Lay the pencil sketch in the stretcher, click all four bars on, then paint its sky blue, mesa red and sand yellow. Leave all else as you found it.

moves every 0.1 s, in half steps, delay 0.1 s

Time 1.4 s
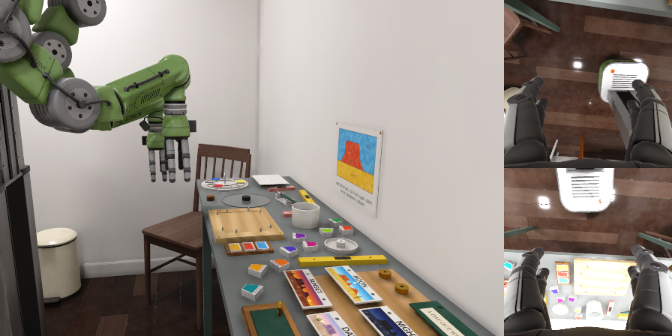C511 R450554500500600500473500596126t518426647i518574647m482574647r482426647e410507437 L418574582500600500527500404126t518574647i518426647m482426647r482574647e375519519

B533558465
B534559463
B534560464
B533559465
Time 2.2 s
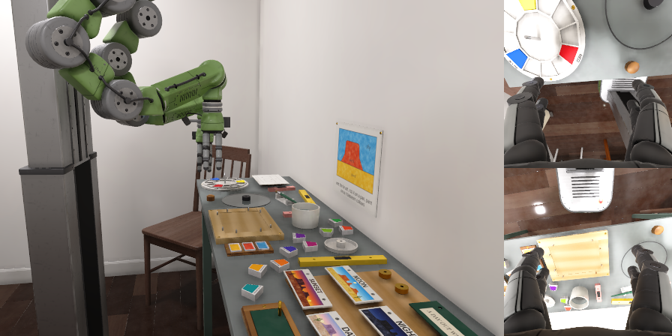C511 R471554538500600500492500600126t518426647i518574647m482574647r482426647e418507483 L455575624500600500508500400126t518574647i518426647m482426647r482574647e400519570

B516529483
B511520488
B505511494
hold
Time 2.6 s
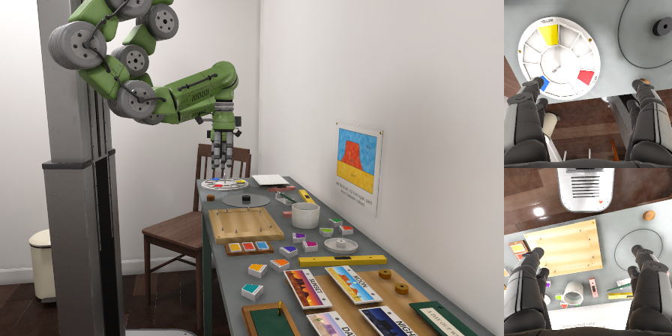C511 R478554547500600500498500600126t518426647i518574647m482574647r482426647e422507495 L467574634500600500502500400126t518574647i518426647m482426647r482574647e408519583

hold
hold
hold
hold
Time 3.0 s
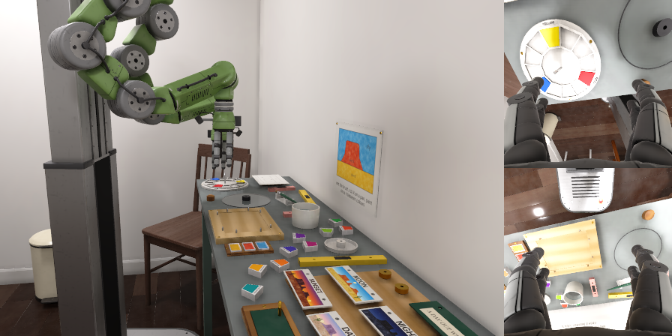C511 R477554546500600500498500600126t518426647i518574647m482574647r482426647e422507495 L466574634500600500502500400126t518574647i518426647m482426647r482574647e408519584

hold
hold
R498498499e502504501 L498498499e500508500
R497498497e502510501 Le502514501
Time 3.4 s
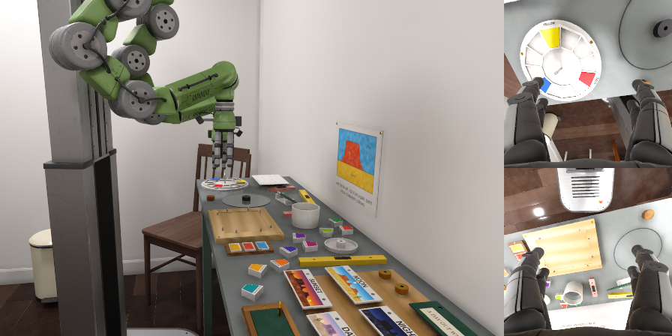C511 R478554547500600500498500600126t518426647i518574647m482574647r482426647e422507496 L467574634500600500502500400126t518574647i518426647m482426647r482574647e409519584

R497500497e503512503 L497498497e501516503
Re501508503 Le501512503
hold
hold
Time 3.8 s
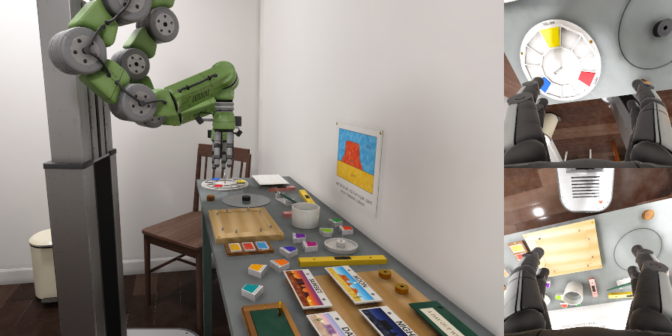C511 R478554547500600500498500600126t518426647i518574647m482574647r482426647e423509496 L467574634500600500502500400126t518574647i518426647m482426647r482574647e409522584

hold
hold
hold
Lt500505498i500495498m500495498r500505498
Lt500514492i500486493m500486493r500514493
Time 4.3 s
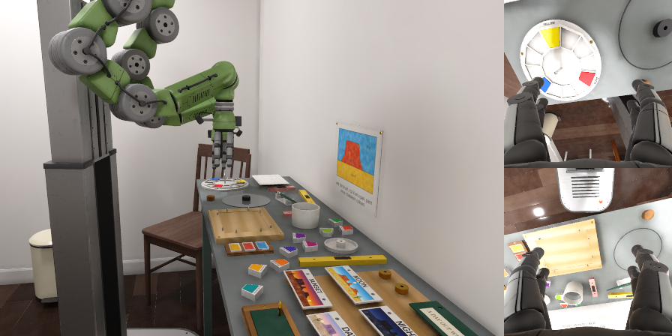C511 R478554547500600500498500600126t518426647i518574647m482574647r482426647e423509496 L467574634500600500502500400126t518574647i518426647m482426647r482574647e409522584

Lt500523485i500477486m500477486r500523486
Lt500522483i500477484m500477484r500523484
Li500483488m500483488r500517488
Li500491493m500491493r500509493
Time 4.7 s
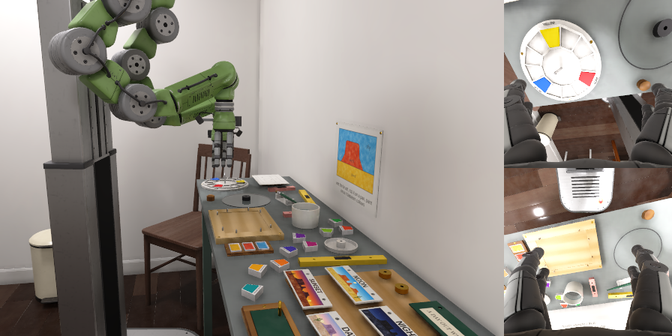C511 R478554547500600500498500600126t518426647i518574647m482574647r482426647e423509496 L467574634500600500502500400126t518598631i518404633m482404633r482596633e409522584

hold
hold
R508516484500506500500t500503500i500498500m500498500r500502500 L514514507500514500500t500497502i500503502m500503502r500497502
R520536469500514500500t500508500i500492500m500492500r500508500 L532528518500532500500t500492507i500510506m500510506r500490506
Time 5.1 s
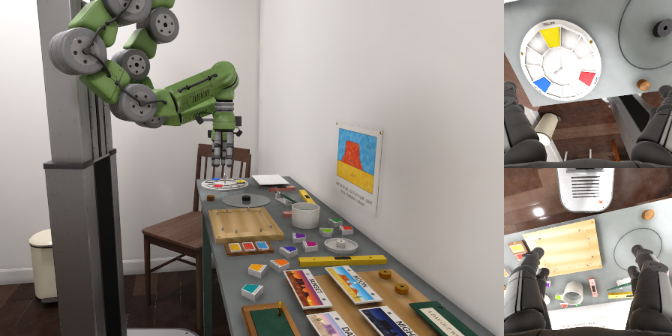C511 R478554547500600500498500600126t518426647i518574647m482574647r482426647e423509496 L467574634500600500501500400126t518601627i518398629m482398629r482602629e409522584

R532556454500522500500t500512500i500488500m500488500r500512500 L554530533500548500500t500488510i500513508m500513508r500487508
R542568445500528500500t500511500i500489500m500489500r500511500 L572526542500558500500t500488509i500511507m500511507r500489507
R547572436500530500500t500508500i500489500m500489500r500511500 L583514548501562498500t500487509i500510507m500510507r500490507
R547568432501530498500t500506500i500489500m500489500r500511500 L586504549501562498500t500488508i500511507m500511507r500489507
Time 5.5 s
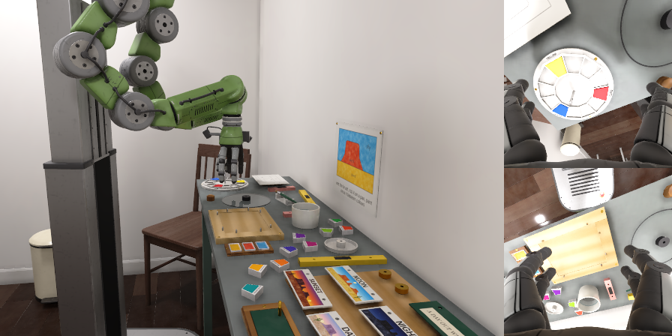C511 R485567537499600500515500599106t518439647i518561647m482561647r482439647e422514495 L479581641499600500466499406126t518588638i518410637m482410637r482590637e418525592

R549558426499532497500t500504500i500489500m500489500r500511500 L586500551501562498500t500497502i500509505m500509505r500491505
R553546421499532497500t500505500i500489500m500489500r500511500 L586498551501564498500t500480507i500535511m500535511r500465511
R557528417498532499500t500507500i500489500m500489500r500511500 L586498551501564498500t500499500i500504502m500504502r500496502
R560514413498532499500t500508500i500489500m500489500r500511500 L586498549501562498500t500500501i500498500m500498500r500502500
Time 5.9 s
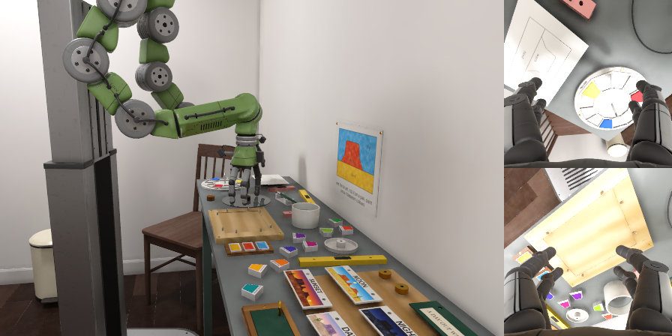C511 R496578521499600500537500593087t518445647i518548647m482548647r482452647e424519495 L498581653499600500428499431126t518573645i518432647m482432647r482569647e434524605

R563504412499532497500t500509500i500489500m500489500r500511500 L586498549501562498500t500507498
R561500412499530497500t500509500i500488500m500488500r500512500 L583498548501562498500
R558498408498530499500t500509500i500488500m500488500r500512500 L566498540501550498500
R551498404498530499500t500508500i500488500m500488500r500512500 L545498528501536498500
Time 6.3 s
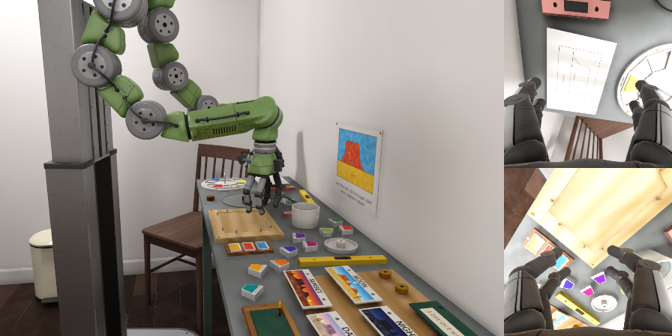C511 R510579503500600500557500582062t518456647i518535647m482535647r482465647e432520495 L515581663499600499405499469126t518578644i518423645m482423645r482577645e451518617

R536498398499532497500t500510500i500494500m500494500r500506500 L523498513501520498500
R518496396499532497500t500512499i500495499m500495499r500505499
R499498393498532499500t500512500
R487498393498532499500t500511497i500480494m500480494r500520494e507492477 Le500502500
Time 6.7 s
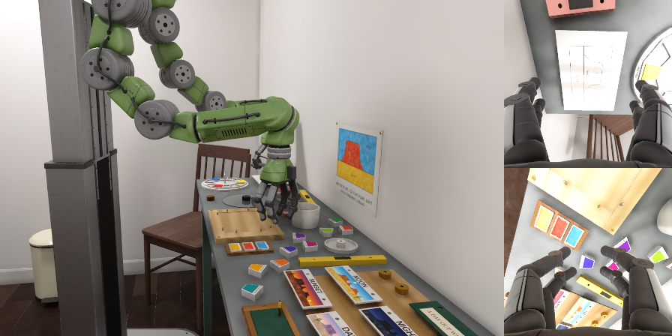C511 R516579483500600500574500567041t518469647i518526647m482526647r482474647e439519491 L520582666499600499402499481126t518578644i518422645m482422645r482578645e458514621

R480498394498530499500t500501500i500499500m500499500r500501500
R475498395500530500500t500506499i500494499m500494499r500506499
R473500396500530500500t500500501i500508502m500508502r500492502
R471500402498530499500
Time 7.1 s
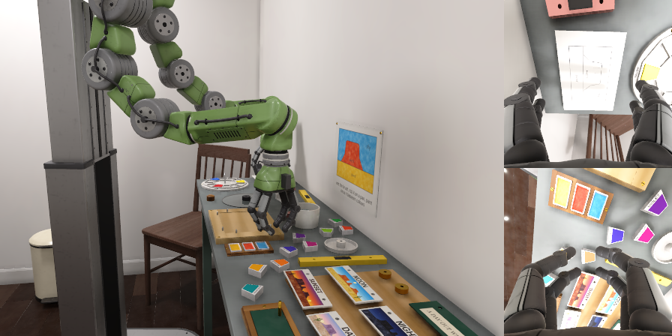C511 R512579460500600501587499549026t518477646i518519645m482519645r482481645e439518486 L520581666500600499402500480126t518578644i518422645m482422645r482578645e458514621

R470500420497524501500
R474498443497516501500i500503501m500503501r500497501
R485498471498508499500
hold
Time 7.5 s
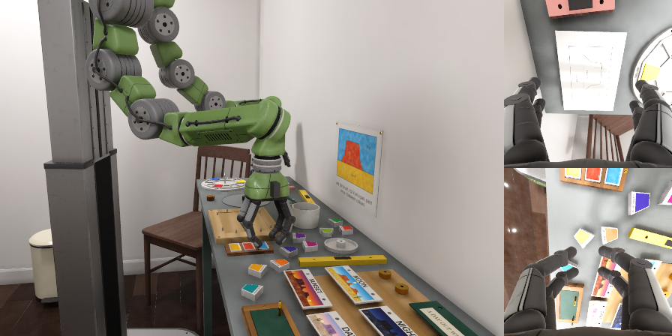C511 R507579445500600500594500535032t518476646i518524646m482524646r482476646e439518482 L520581666500600499402500480126t518578644i518422645m482422645r482578645e458514621

hold
hold
hold
hold
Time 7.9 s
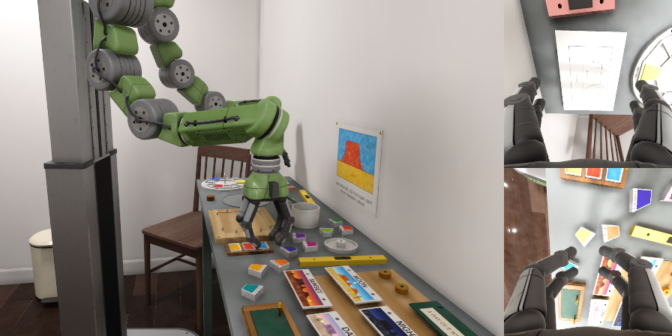C511 R507579445500600500594500535032t518476646i518525647m482525647r482476647e439518482 L520582666500600499402500480126t518578644i518422645m482422645r482578645e458514621

R496498499 L496496499
R494498498
hold
hold
hold
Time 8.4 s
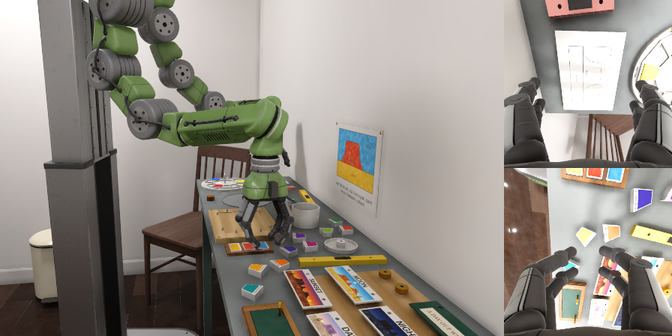C511 R507579445500600500594500535032t518476646i518525647m482525647r482476647e439518482 L520581666500600499402500480126t518578644i518422645m482422645r482578645e457514621

L496524494
L495548492503500499500
L493560491
L498554495e502512501
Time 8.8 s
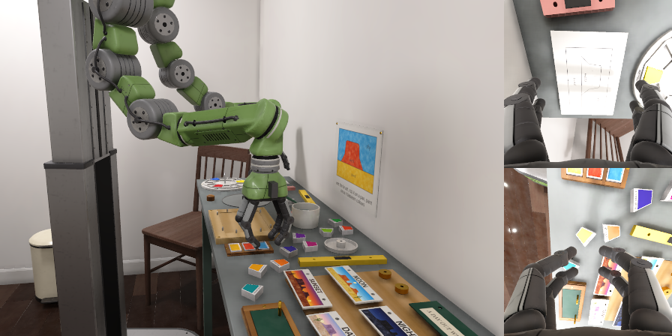C511 R507579445500600500594500535032t518476646i518525647m482525647r482476647e439518482 L519586665500600500402500480126t518578644i518422645m482422645r482578645e457515620

Re505496498 L497546497
L498536499
L497518501
R498500499 L498506499
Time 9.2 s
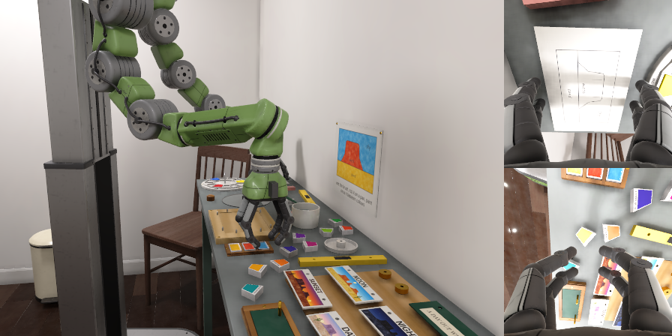C511 R507579445500600500594500535032t518476646i518525647m482525647r482476647e439518482 L519597664500600500402500480126t518578644i518422645m482422645r482578645e458517620

hold
hold
hold
Lt500492502i500503501m500503501r500497501
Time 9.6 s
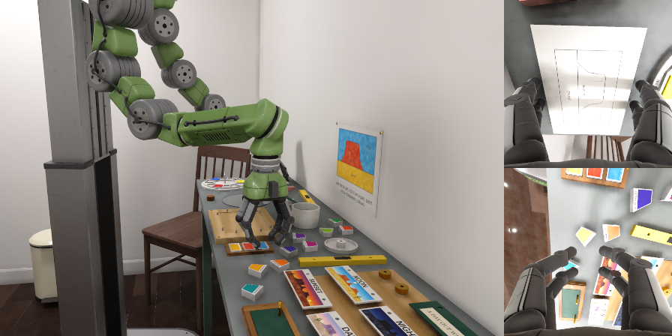C511 R507579445500600500594500535032t518476646i518525647m482525647r482476647e439518482 L519598664500600501402500480126t518578644i518422645m482422645r482578645e458517620

Lt500490502i500505502m500505502r500495502
Lt500491502
Lt500495501
Lt500502501m500502501r500493501
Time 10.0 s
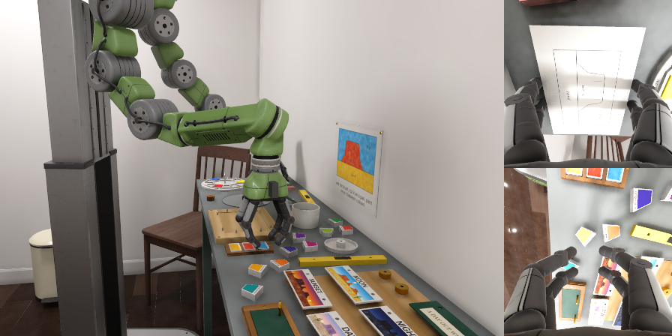C511 R507579445500600500594500535032t518476646i518525647m482525647r482476647e439518482 L519598664500600501402500480126t518570646i518426646m482426646r482573646e458517620

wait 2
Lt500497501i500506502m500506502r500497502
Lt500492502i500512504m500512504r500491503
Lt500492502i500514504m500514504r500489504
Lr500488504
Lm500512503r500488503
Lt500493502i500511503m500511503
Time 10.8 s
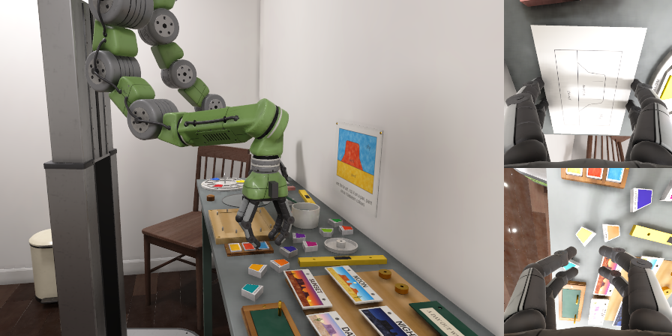C511 R507579445500600500594500535032t518476646i518525647m482525647r482476647e439518482 L519598664500600501402500480126t518570647i518428647m482428647r482570647e458517620

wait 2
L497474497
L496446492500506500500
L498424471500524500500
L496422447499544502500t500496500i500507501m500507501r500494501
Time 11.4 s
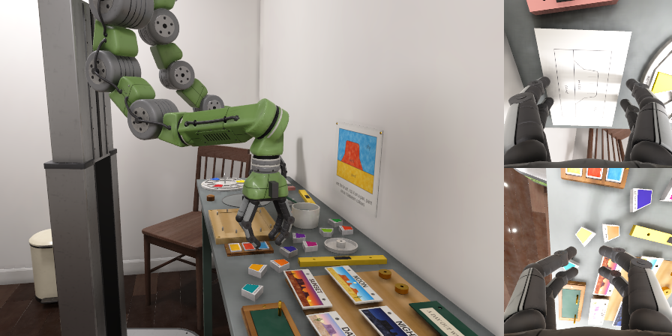C511 R507579445500600500594500535032t518476646i518525647m482525647r482476647e439518482 L519591663500600501401501484112t518564649i518436649m482437649r482561649e456517619

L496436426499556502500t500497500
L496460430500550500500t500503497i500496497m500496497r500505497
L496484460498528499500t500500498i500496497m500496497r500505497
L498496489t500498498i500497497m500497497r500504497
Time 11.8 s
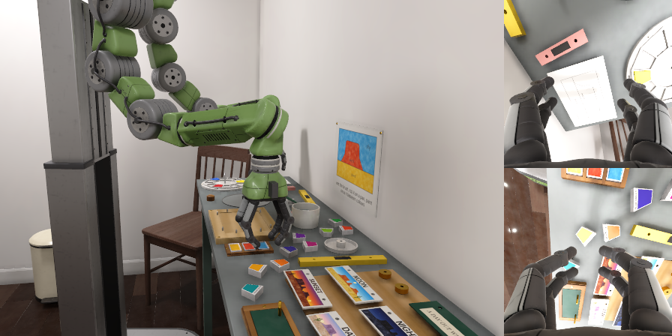C511 R507579445500600500594500535032t518476646i518525647m482525647r482476647e439518482 L518580650501600501402500517108t518563648i518439648m482439649r482560649e451520612

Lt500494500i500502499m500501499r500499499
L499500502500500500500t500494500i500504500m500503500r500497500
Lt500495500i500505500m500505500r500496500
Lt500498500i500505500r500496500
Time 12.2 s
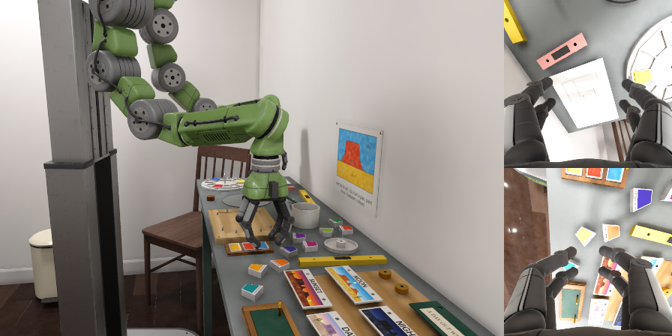C511 R507579445500600500594500535032t518476646i518525647m482525647r482476647e439518482 L519580650501600500402500519101t518557647i518440647m482439647r482560647e451520611

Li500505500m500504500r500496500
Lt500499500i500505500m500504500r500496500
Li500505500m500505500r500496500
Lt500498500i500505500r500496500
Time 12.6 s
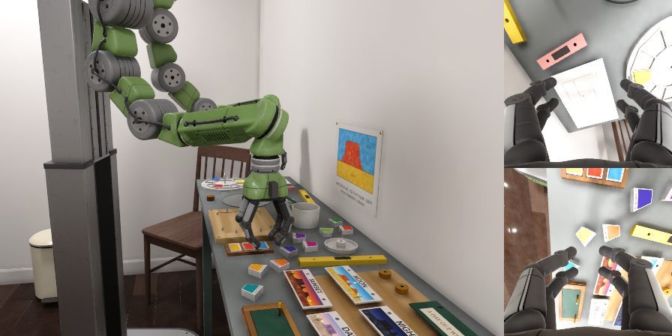C511 R507579445500600500594500535032t518476646i518525647m482525647r482476647e439518482 L518580650501600501402500519093t518555647i518447647m482445647r482555647e451520611

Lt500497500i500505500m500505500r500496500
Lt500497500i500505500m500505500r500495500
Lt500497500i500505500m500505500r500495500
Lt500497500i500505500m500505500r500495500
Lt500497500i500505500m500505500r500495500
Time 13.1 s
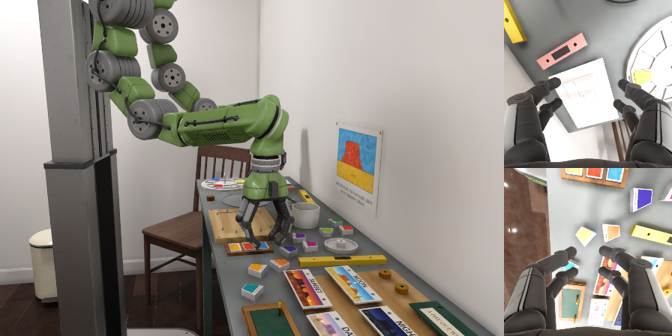C511 R507579445500600500594500535032t518476646i518525647m482525647r482476647e439518482 L518580650501600501402500519084t518552647i518452647m482451647r482550647e451520611

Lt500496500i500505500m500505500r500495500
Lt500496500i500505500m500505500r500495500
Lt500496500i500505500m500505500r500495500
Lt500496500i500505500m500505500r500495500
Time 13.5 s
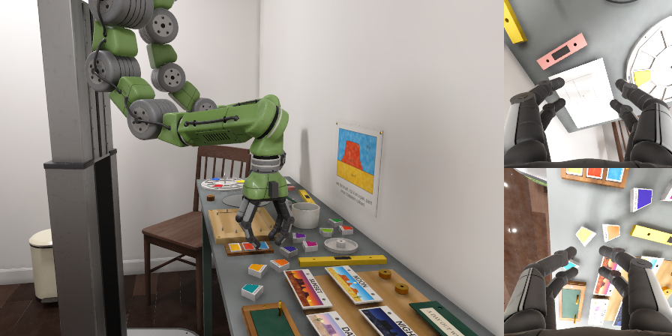C511 R507579445500600500594500535032t518476646i518525647m482525647r482476647e439518482 L518580650501600501402500519074t518548647i518458647m482456647r482544647e451520611

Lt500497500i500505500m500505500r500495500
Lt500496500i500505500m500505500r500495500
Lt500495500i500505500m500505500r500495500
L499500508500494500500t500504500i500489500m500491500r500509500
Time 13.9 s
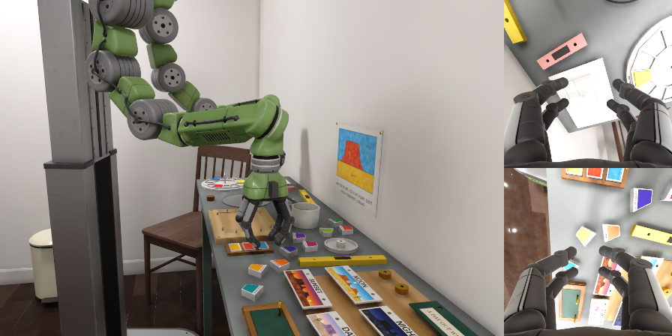C511 R507579445500600500594500535032t518476646i518525647m482525647r482476647e439518482 L518580650501600501402500519064t518544647i518463647m482462647r482539647e451520611

L502500524500484500500t500511500i500482500m500484500r500516500
L507502543500470500500t500517500i500477500m500479500r500521500
L510506559498458499500t500518500i500479500m500480500r500520500
L512504560498458499500t500518499i500481499m500480499r500519499
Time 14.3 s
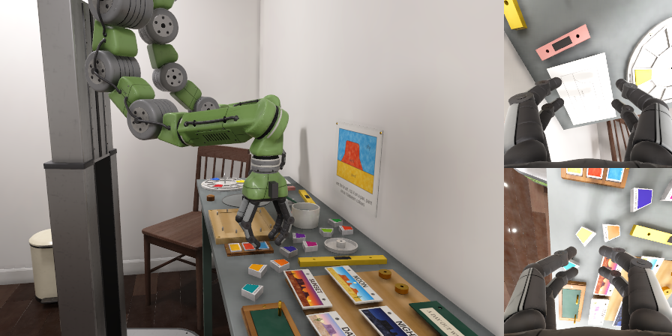C511 R507579445500600500594500535032t518476646i518525647m482525647r482476647e439518482 L519580654500600500400500508087t518552647i518449647m482450647r482551647e453519614

L508504548500466500500t500518499i500482499m500481499r500519499
L504500529502480501500t500515497i500485497m500485497r500515497
Lt500510498
L499496502501498498500t500504498
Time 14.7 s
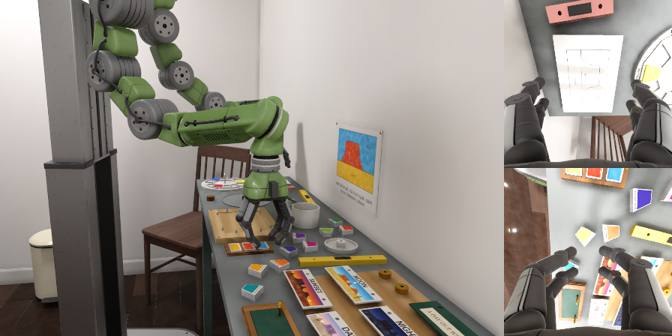C511 R507579445500600500594500535032t518476646i518525647m482525647r482476647e439518482 L521582665500600500401500483126t518575646i518426646m482426646r482575646e458514620

Lm500498499
Lt500499500
hold
R498498499e503504499 L498498499e502506501
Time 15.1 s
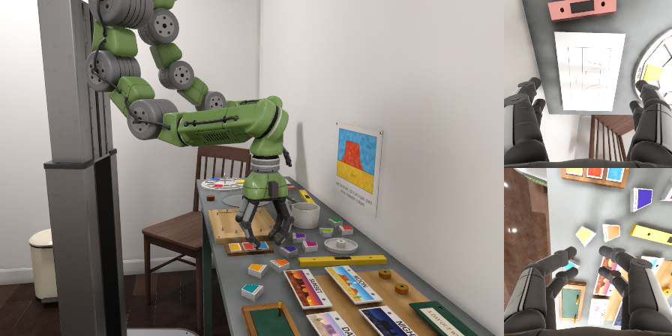C511 R507579445500600500594500535032t518476646i518525647m482525647r482476647e439518482 L521581665500600500402500482126t518578644i518422644m482422644r482578644e458514621

Re503508499 Le502512501
R498498499e503514499 Le502518501
Re503518499 Le502520501
Re504522500 Le504524501
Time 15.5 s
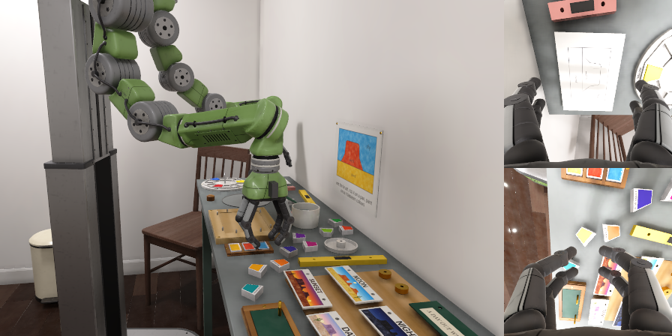C511 R507579445500600500594500535032t518476646i518525647m482525647r482476647e439520482 L521581665500600500402500483126t518578644i518422644m482422644r482578644e458516621

Re505522498 Le504524501
R498498499e505520498 L498496499e505522504
Re505516498 Le505518504
Re505512498 Le505516504
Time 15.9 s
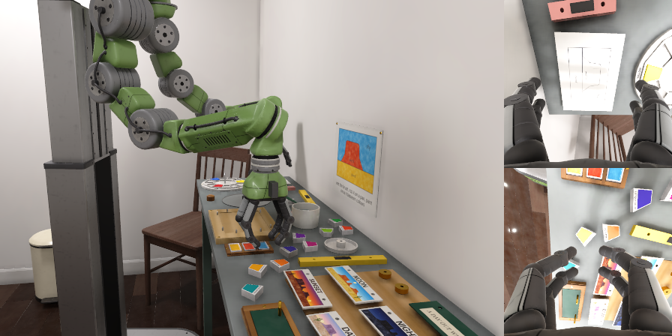C511 R507579445500600500594500535032t518476646i518525647m482525647r482476647e439524482 L521581665500600500402500483126t518578644i518422644m482422644r482578644e458522621

Re505510498 Le505512504
Re505510498 Le506510502
Re505508498 Le504508501
Re504506500 Le504506501
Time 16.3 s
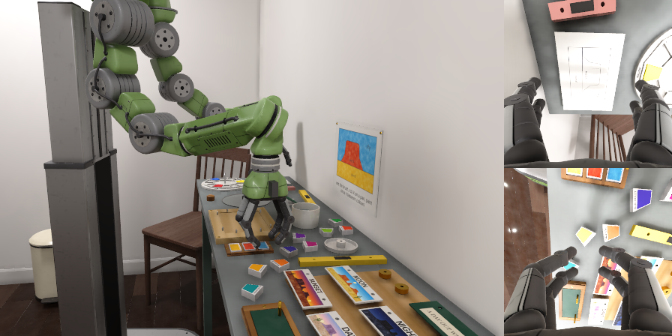C511 R507579445500600500594500535032t518476646i518525647m482525647r482476647e440527482 L521581665500600500402500483126t518578644i518422644m482422644r482578644e458525621

Re503504499 Le504504501
Re503504499 Le504504501
Re503504499 Le504504501
Le504510501
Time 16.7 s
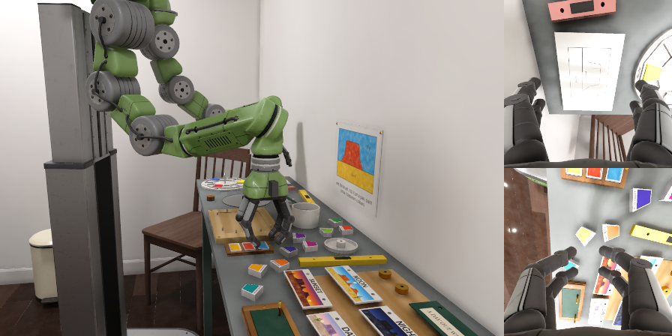C511 R507579445500600500594500535032t518476646i518525647m482525647r482476647e440528482 L521581665500600500402500483126t518578644i518422644m482422644r482578644e458526621

Le504516501
hold
hold
hold
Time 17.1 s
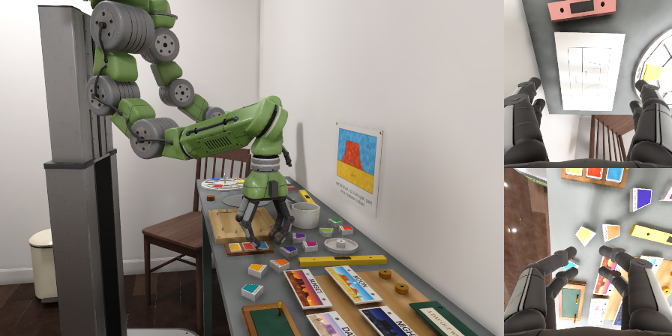C511 R507579445500600500594500535032t518476646i518525647m482525647r482476647e440530482 L521581665500600500402500483126t518578644i518422644m482422644r482578644e459529621

hold
hold
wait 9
L498522499
L497546497
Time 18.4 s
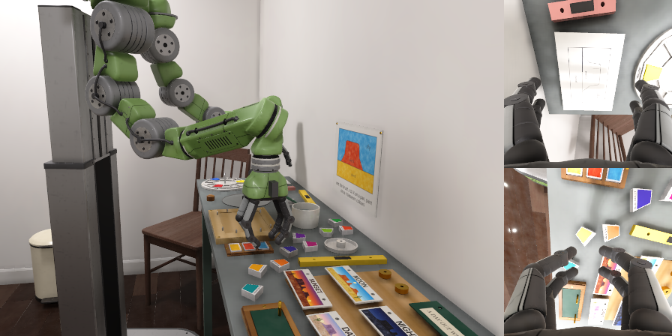C511 R507579445500600500594500535032t518476646i518525647m482525647r482476647e440530482 L521581665500600500402500483126t518578644i518422644m482422644r482578644e459528621

L495560496
L497560497
L498550499
L498538499
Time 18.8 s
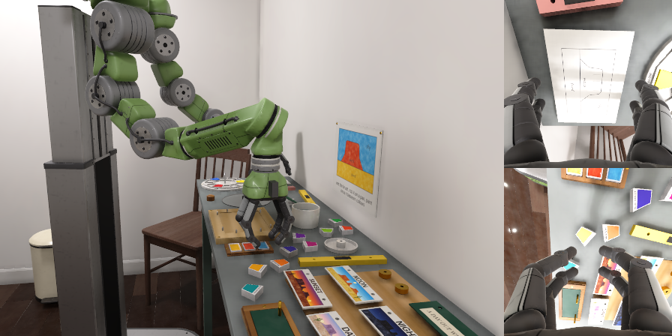C511 R507579445500600500594500535032t518476646i518525647m482525647r482476647e440530482 L521592665500600500402500482126t518578644i518422644m482422644r482578644e458531620

L498520499
hold
hold
hold
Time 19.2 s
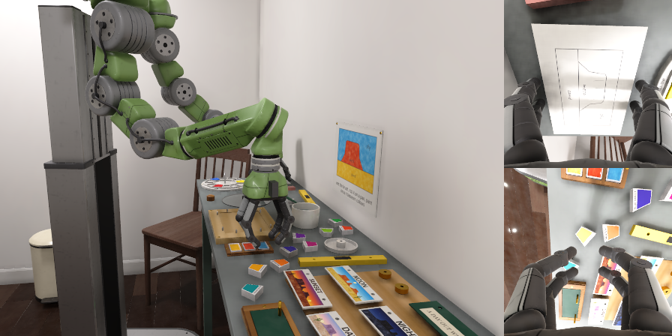C511 R507579445500600500594500535032t518476646i518525647m482525647r482476647e440530482 L521598665500600500402500483126t518578644i518422644m482422644r482578644e458531620

Lt500496502i500502501m500501501r500498501
Lt500494502i500504502m500504502r500496502
hold
Li500503502m500505502r500497502
Li500505501r500496501
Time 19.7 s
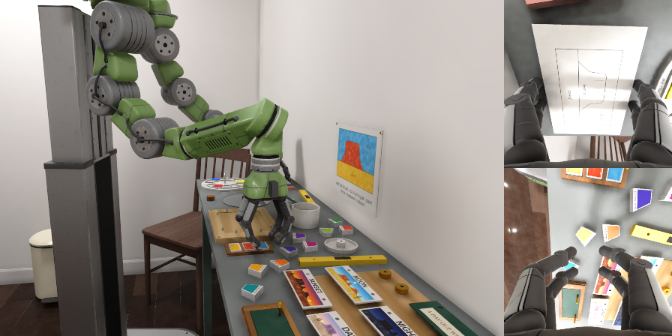C511 R507579445500600500594500535032t518476646i518525647m482525647r482476647e440530482 L521598665500600500402500483126t518573646i518425646m482425646r482575646e458531620

Li500506500m500506500r500494500
Lt500497500r500495500
Lt500498501i500502501m500501501r500498501
Lt500494502i500507503m500506503r500492503
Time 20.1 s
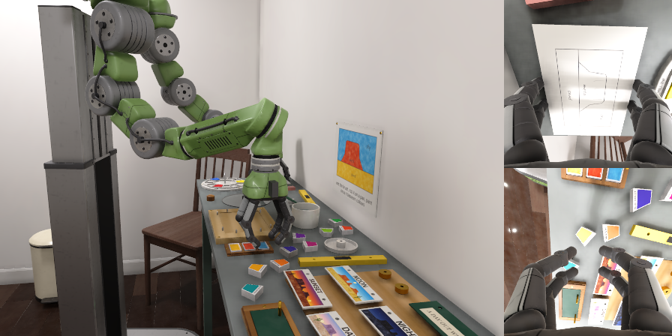C511 R507579445500600500594500535032t518476646i518525647m482525647r482476647e440530482 L521598665500600500402500483126t518572646i518429645m482429646r482572646e458531620

Lt500492503i500513505m500512505r500487505
hold
hold
L498486499
L498474499
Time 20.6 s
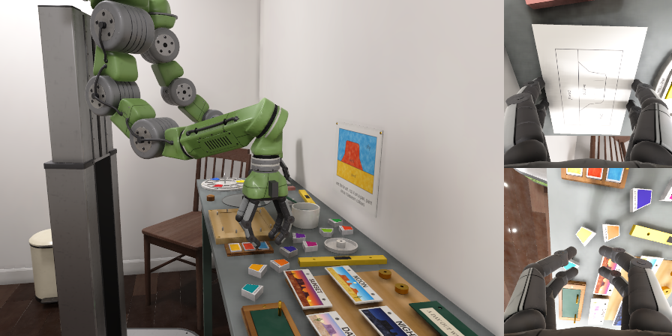C511 R507579445500600500594500535032t518476646i518525647m482525647r482476647e440530482 L521597665500600500402500483126t518571647i518429647m482429647r482571647e458531620

L498468499
L498470499
L498478499
hold
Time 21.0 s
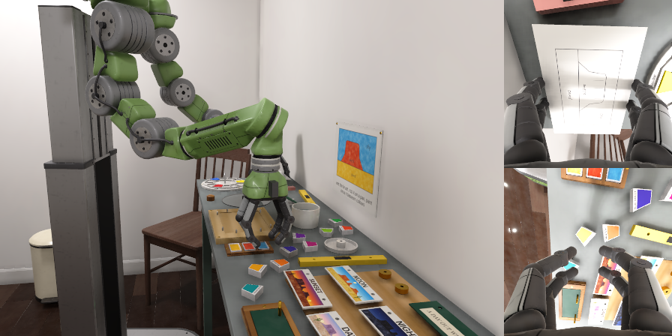C511 R507579445500600500594500535032t518476646i518525647m482525647r482476647e440530482 L521592665501600500402501483126t518571647i518429647m482429647r482571647e458531620

hold
hold
L499474497500502500500
L497450490500506500500
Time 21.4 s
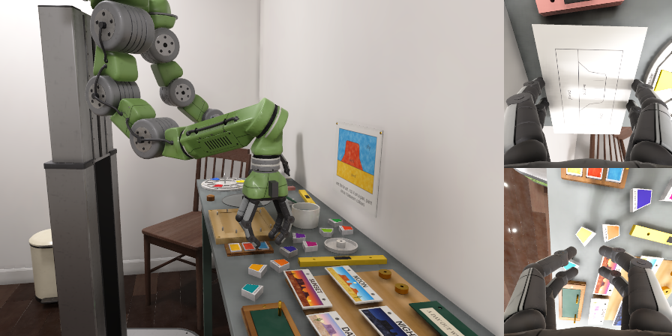C511 R507579445500600500594500535032t518476646i518525647m482525647r482476647e440530482 L521591664500600500402500483126t518571647i518429647m482429647r482571647e458530620

L496438464500524500500
L493444433499544502500
L491464409499556502500
L491486398500562500500
